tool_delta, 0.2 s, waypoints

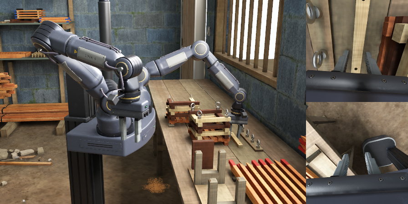R -74 388 988, 0 100 0, -91 0 41, 38. L 426 651 1671, -9 100 0, -99 -9 -5, 38. Base. Camera 670, 0 27 96, 100 1 0

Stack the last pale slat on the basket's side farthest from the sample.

R500500500 L500500500500500500462 B500500500
